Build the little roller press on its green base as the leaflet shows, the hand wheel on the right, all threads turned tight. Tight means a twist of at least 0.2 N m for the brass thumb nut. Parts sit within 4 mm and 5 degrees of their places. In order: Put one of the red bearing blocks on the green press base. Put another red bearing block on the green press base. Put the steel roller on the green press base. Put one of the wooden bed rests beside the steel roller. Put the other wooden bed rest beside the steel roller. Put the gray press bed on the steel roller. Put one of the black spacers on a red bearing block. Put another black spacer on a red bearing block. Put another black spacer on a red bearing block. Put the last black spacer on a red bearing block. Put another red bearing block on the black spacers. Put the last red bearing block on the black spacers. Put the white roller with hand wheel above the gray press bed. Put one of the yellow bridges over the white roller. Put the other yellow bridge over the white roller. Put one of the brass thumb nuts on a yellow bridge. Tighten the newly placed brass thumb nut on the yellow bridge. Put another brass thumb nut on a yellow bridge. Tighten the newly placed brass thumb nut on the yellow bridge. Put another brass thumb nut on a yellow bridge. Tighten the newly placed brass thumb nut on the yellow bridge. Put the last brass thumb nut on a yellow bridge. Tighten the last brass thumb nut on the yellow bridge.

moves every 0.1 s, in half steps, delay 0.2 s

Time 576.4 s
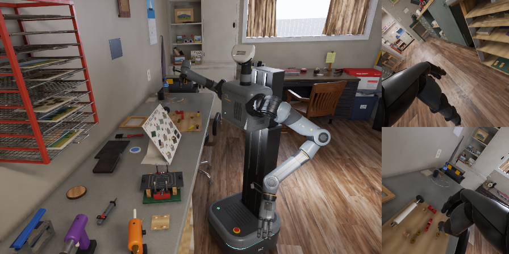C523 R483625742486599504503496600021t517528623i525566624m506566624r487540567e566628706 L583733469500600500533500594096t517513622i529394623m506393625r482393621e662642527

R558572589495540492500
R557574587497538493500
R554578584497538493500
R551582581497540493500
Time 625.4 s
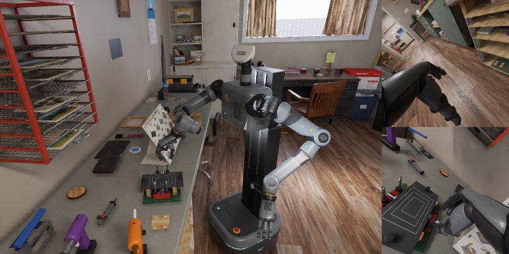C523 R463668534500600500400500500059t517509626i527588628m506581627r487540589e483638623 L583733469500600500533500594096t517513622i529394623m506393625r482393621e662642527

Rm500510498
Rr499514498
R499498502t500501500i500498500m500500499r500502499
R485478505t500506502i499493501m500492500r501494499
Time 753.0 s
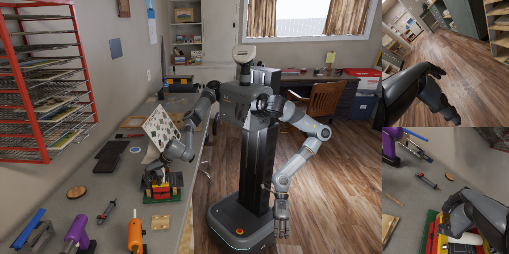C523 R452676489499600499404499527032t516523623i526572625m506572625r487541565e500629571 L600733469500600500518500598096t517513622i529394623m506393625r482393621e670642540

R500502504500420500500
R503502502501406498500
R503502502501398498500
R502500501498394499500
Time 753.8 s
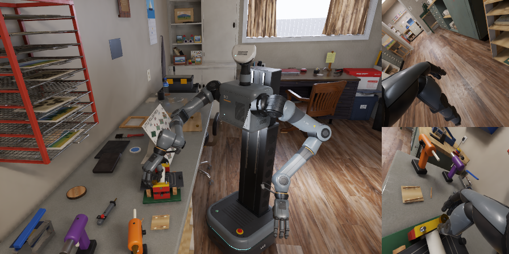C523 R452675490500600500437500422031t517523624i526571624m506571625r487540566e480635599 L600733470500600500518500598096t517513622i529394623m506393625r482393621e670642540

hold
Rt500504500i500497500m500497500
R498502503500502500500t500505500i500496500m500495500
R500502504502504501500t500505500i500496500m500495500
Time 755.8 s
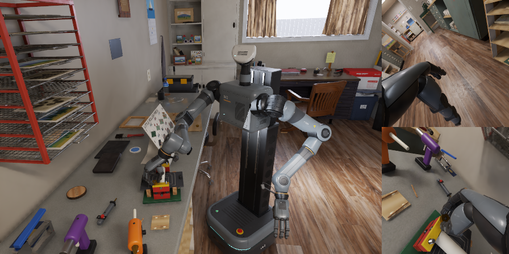C523 R453676490500600500401500487016t511530622i525560623m506565625r487541559e491636583 L601733469500600500518500598096t517513622i529394623m506393625r482393621e670642540

R500498504500492500500 L501498503 B500500500
hold
hold
hold
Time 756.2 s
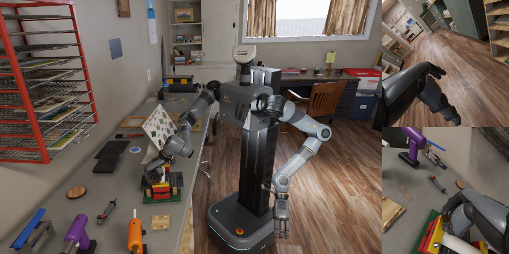C523 R452676489500600499400500493015t509530622i525559623m506565625r487542557e492636582 L601733469500600500518500598096t517513622i529394623m506393625r482393621e670642540

Rm500482492r500501499
R502498501500500500500
hold
hold
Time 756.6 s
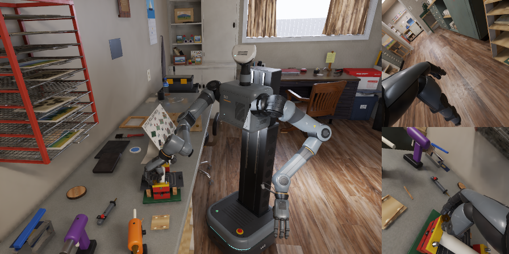C523 R453676489500600499400500493015t509530622i525559624m506565625r486542556e492636582 L601733469500600500518500598096t517513622i529394623m506393625r482393621e670642540

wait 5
R501498503500502500500t509523493i499492497m500485494
R500498504t503509498i500497499m500494498
Rt500499500i500501500m500501500
Rt500499500i500501500m500501500
Rt501498500i500502500m500501500
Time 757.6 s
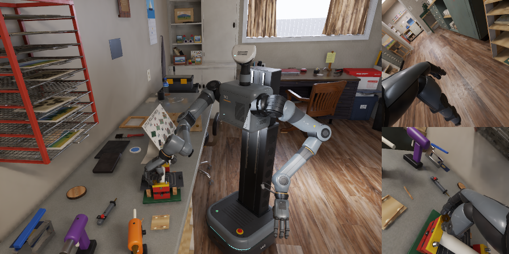C523 R453675489500600499400500493017t508529622i525560624m506567626r486543556e492636582 L601733469500600500518500598096t517513622i529394623m506393625r482393621e670642540

R498500503501500498500t501498500i500502500m500501500
R498500503t501495500i501505500m500504499r500500501
R498494503t504492501i501512501m500509499r500499505
R496470507t506493501i501514500m500506499r500499506
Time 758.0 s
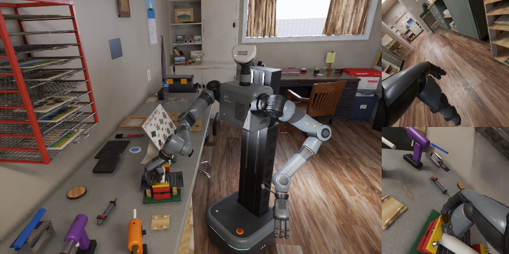C523 R453675490500600499400500493022t509527622i525562624m506568626r486543556e492635582 L601733470500600500518500598096t517513622i529394623m506393625r482393621e670642540

R491442511i501508500m500502500r500499505
R475424525t504498501i500502500m500499500r500499505e467474520
R458420545500498500500t502499500r500499504e448466539
R443424563500494500500r500499504e444474557
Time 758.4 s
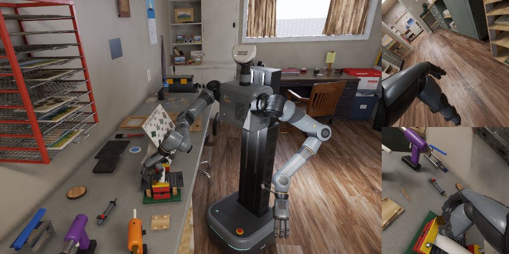C523 R450664493500600499400500493039t515520623i526575624m506574625r487541563e488632584 L601733470500600500518500598096t517513622i529394623m506393625r482393621e670642540

R436432578500492500500t501500500e449486568
R435442587502492501500
R435450591502492501500
R437458595502490501500
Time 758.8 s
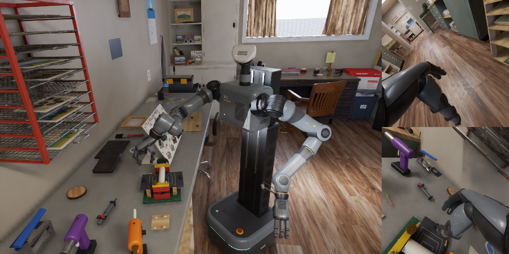C523 R438650507500600499401500489038t516519623i526574625m506574625r487540567e477629598 L600733470500600500518500598096t517513622i529394623m506393625r482393621e670642540

R438462601501490503500
R443466606501492503500e478496590
R446470608502492501500e483492593
R449476610502490501500
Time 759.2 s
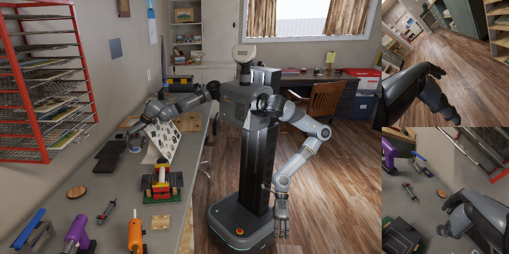C523 R425641528498600499402498481038t517519624i526574625m506574625r487540567e471629618 L601733470500600500518500598096t517513622i529394623m506393625r482393621e670642540

R453480612502490501500
R456484614502492501500
R460488616500492500500
R466490617499492502500
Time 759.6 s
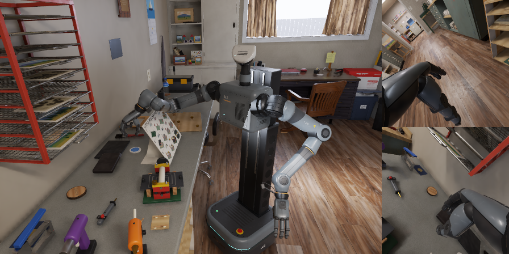C523 R414636556496600500404496474038t517519624i526574625m506574625r487540567e471628639 L601733470500600500518500598096t517513622i529394623m506393625r482393621e670642540

R471494621501492503500e530502589
R475498621502492501500e537502586
R480500621502490501500e540498583
R483502623502490501500
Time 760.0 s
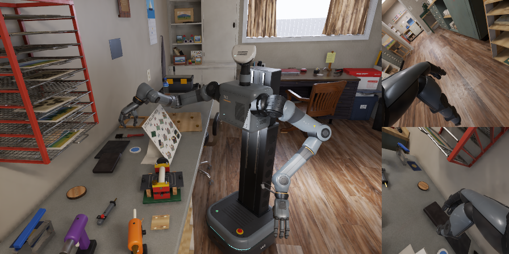C523 R408634580495600499405495468038t517519624i526574625m506574625r487540567e478628659 L601733470500600500518500598096t517513622i529394623m506393625r482393621e670642540

R489506625503492499500
R495508623501492498500
R500510622500492500500
R505514622502492501500
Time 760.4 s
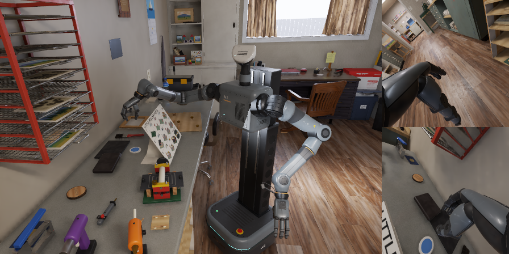C523 R405635607494600500408495461038t517519624i526574625m506574625r487540567e490629675 L601733470500600500518500598096t517513622i529394623m506393625r482393621e670642540

R509516623503492499500
R515516622503492499500
R520520620501492498500
R526522619502492497500
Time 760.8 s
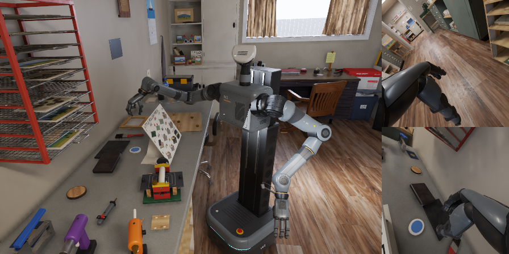C523 R407638634494600499411494454038t517519624i526574625m506574625r487540567e503634685 L601733470500600500518500598096t517513622i529394623m506393625r482393621e670642540

R530524617502492497500
R535526615502492497500
R541528614502492497500
R546528613502492497500
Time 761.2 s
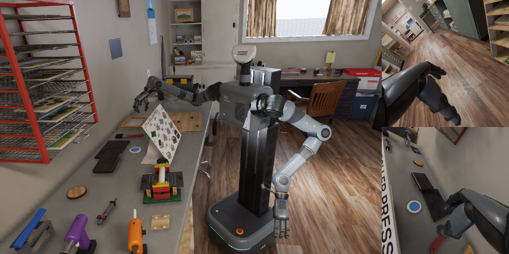C523 R415643663495600500415495448038t517519624i526574625m506574625r487540567e514639689 L601733470500600500518500598096t517513622i529394623m506393625r482393621e670642540

R551528608502492497500
R555530606502492497500
R560532602502492497500e547500515
R563534600499492497500e548498513
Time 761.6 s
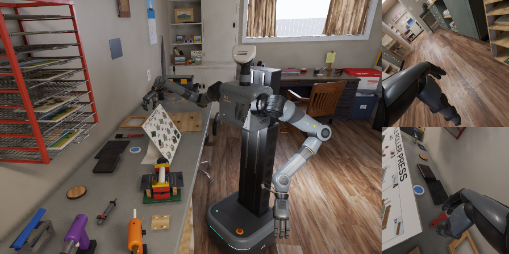C523 R425649684496600500418497443038t517519624i526574625m506574625r487540567e525641691 L601733470500600500518500598096t517513622i529394623m506393625r482393621e670642540

R567534597499490497500e543498510
R573538591502490497500
R575540588502492497500
R580542584500492496500
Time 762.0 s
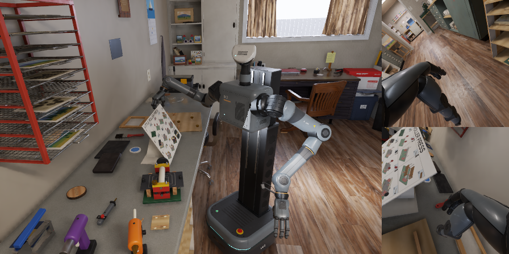C523 R442657708497600500423498436038t517519624i526574625m506574625r487540567e535641694 L601733470500600500518500598096t517513622i529394623m506393625r482393621e670642540

R583546579500492496500
R583552572501492498500
R579558562501494498500
R567564548
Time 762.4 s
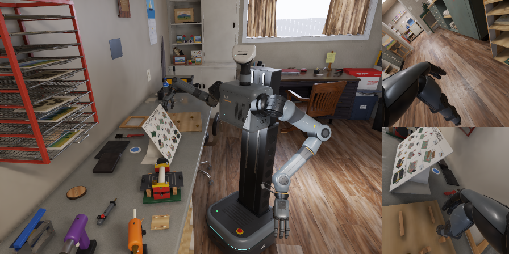C523 R460668725499600500427499432038t517519624i526574625m506574625r487540567e544642694 L601733470500600500518500598096t517513622i529394623m506393625r482393621e670642540

R550564533
R531560519
R516550508
R506528501
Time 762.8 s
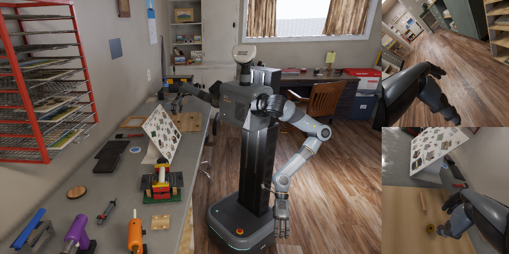C523 R471680733499600500428500431038t517519624i526574625m506574625r487540567e550644692 L601733470500600500518500598096t517513622i529394623m506393625r482393621e670642540

R502510501
hold
hold
R491518499500488500500
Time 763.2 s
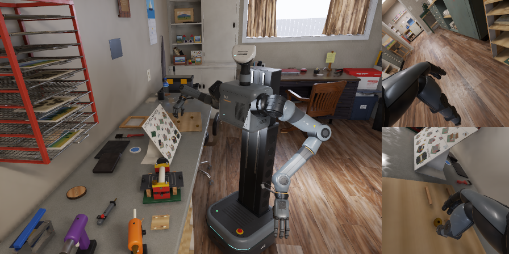C523 R472685734500600500428500431038t517519624i526574625m506574625r487540567e550645691 L601733470500600500518500598096t517513622i529394623m506393625r482393621e670642540

R484538500500476500500
R487544502500476500500
R496540500500480500500
R501534498500488500500
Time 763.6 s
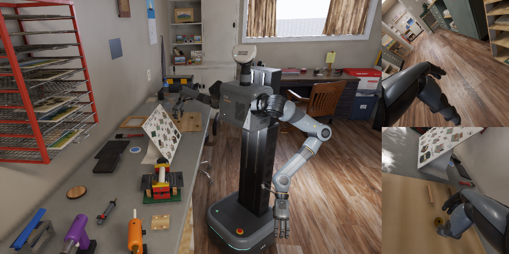C523 R470691734499600500436500423038t517519624i526574625m506574625r487540567e544644692 L601733470500600500518500598096t517513622i529394623m506393625r482393621e670642540

R501526498
R500514500
hold
hold
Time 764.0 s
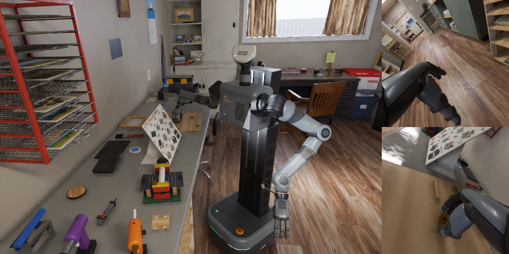C523 R470698734499600500442499419038t517519624i526574625m506574625r487540567e541645692 L601733470500600500518500598096t517513622i529394623m506393625r482393621e670642540

R498500499t500503500i500498500m500497500
R497500498500502500500t500505500i500495500m500495500
Rm500495500
R500500500500498500500t500505500i500495500m500494500
Rt500504500i500495500m500495500
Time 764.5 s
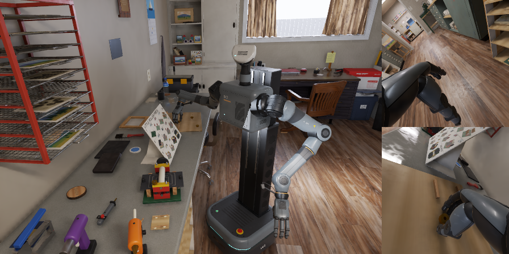C523 R470698734499600500441500419032t517522624i526571625m506571625r487540567e542645692 L601733470500600500518500598096t517513622i529394623m506393625r482393621e670642540

Rt500505500i500495500m500494500
Rt500505500i500495500m500494500
Rt500505500i500495500m500494500
Rt500500499i500495500m500499500
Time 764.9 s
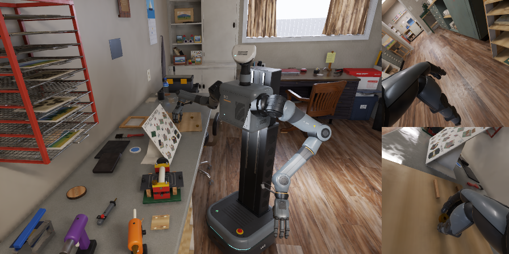C523 R470698734499600500442500419022t517526624i525565625m506564625r487540567e541645692 L601733470500600500518500598096t517513622i529394623m506393625r482393621e670642540

Rt500508498i500498499m500497498
R500500500t502519495i500493498m500492496r500500497
Rt503527491i499490496m500488494
Ri499489496r500500497
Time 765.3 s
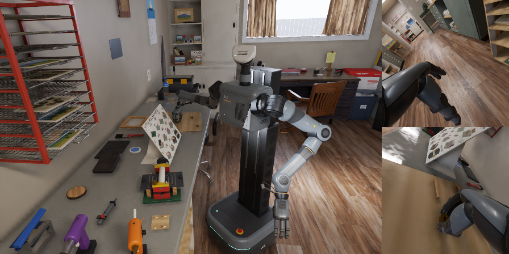C523 R470698734499600500442500419018t517528624i525563625m506562625r487540565e541645692 L601733470500600500518500598096t517513622i529394623m506393625r482393621e670642540

Rt502525491i499487495m500487494r500500497
Rt502524492r500500497
Rr500500497
Ri499487496r500500497
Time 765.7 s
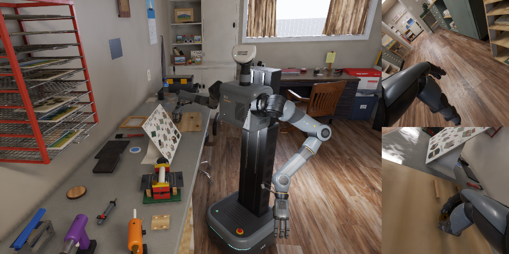C523 R470698733499600500442500419017t517529623i525563624m506562624r487540561e541645692 L601733470500600500518500598096t517513622i529394623m506393625r482393621e670642540

R500498500
R500490500r500501497
R500480500
R500474500
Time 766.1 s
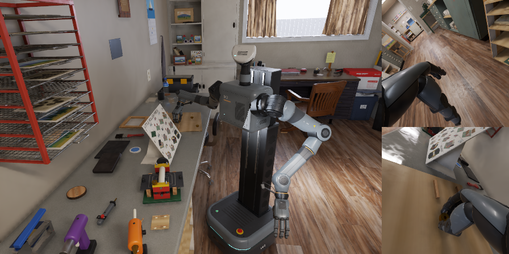C523 R470696734499600500442500419017t517529623i525563625m506562624r487541558e541645692 L601733470500600500518500598096t517513622i529394623m506393625r482393621e670642540

R500468500r500501499
R500460500
R501458498
R500472500
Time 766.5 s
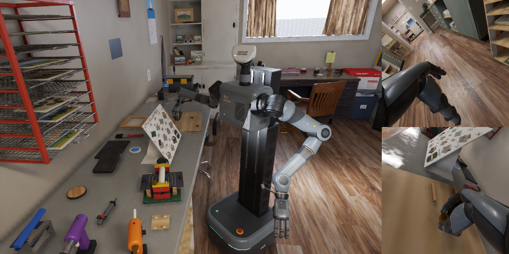C523 R470690734499600500442500419017t517529623i525563625m506562624r487542557e543643693 L601733470500600500518500598096t517513622i529394623m506393625r482393621e670642540

hold
hold
hold
R481476493
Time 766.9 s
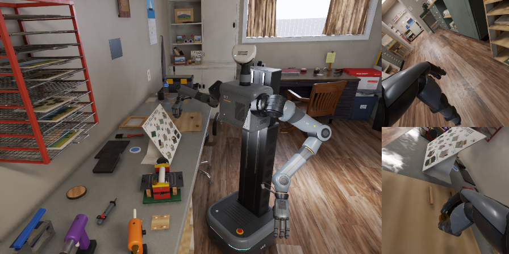C523 R470686734499600500442500419017t517529623i525563625m506562624r487542557e543642694 L601733470500600500518500598096t517513622i529394623m506393625r482393621e670642540

R460450485
R441434473
R431430463
R428426449
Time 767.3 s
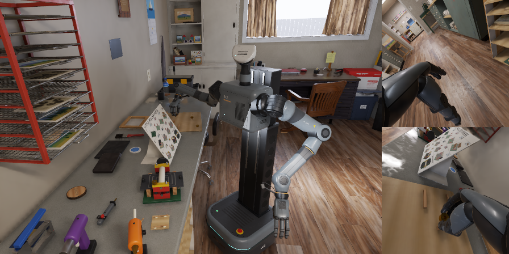C523 R462677731500600500442500419017t517529623i525563625m506562624r487542557e539640695 L601733470500600500518500598096t517513622i529394623m506393625r482393621e670642540

R428424437
R432426428
R436430421e471486498
R443434413e473488498
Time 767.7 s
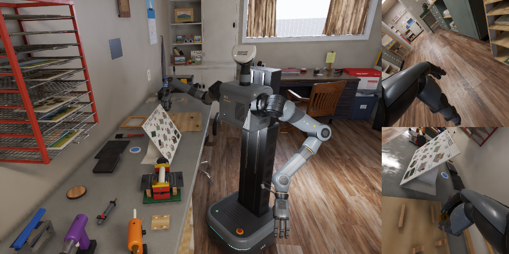C523 R446661717500600500442500419017t517529623i525563625m506562624r487542557e530637695 L601733470500600500518500598096t517513622i529394623m506393625r482393621e670642540

R449438408499500502500t503526491i499486495r500501500e472490497
R456442400t503527490m500486494
R460444396t503528490i499485495
R467450393499494502500
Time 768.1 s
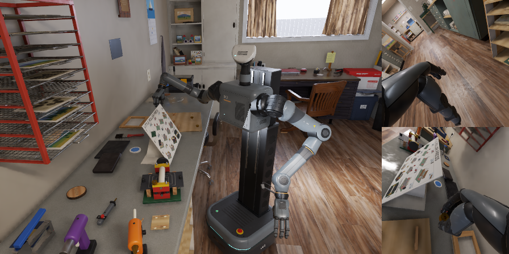C523 R434647697499600501442500419017t517529623i525563624m506562624r486543557e524634695 L601733470500600500518500598096t517513622i529394623m506393625r482393621e670642540

R472454389499488502500
R477458385499484502500
R482462384499480502500
R488466382499480502500
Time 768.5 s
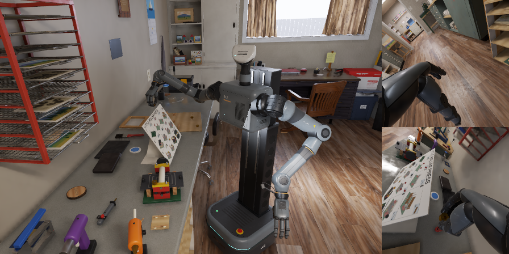C523 R428637673499600501448500414016t517529623i525563625m506562625r486543557e516631693 L601733470500600500518500598096t517513622i529394623m506393625r482393621e670642540

R493468381499480502500e461472490
R496472380497478501500
R500476381497478501500
R504478378499480502500
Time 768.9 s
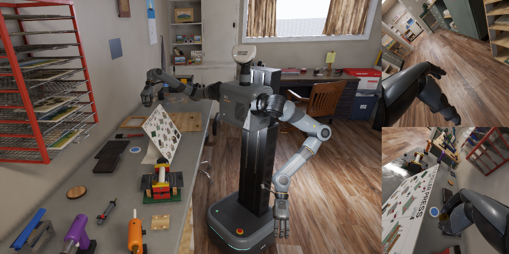C523 R425630647498600501463500407016t517529623i525563625m506562625r486543557e506626690 L601733470500600500518500598096t517513622i529394623m506393625r482393621e670642540

R507482378500480500500
R511486378498478499500
R514488377497480501500
R517490377497480501500e456460468
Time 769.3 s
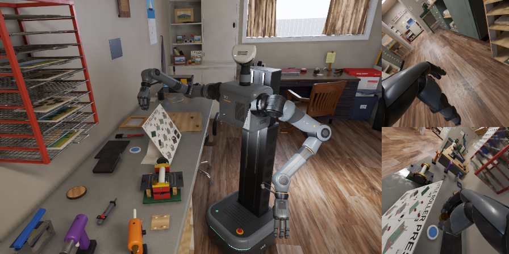C523 R427626620499600501478501402016t517529623i525563625m506562625r486543557e496618685 L601733470500600500518500598096t517513622i529394623m506393625r482393621e670642540

R520492376497478501500e452468459
R521494377497478501500
R523498378497480501500
R526502377497480501500
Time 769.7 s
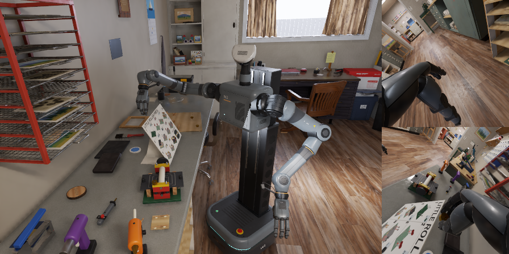C523 R431625593499600501494501400016t517529623i525563625m506562625r486543557e485612676 L601733470500600500518500598096t517513622i529394623m506393625r482393621e670642540

R530504378497478501500
R533506377497478501500
R535508378497478501500
R536512379497480501500
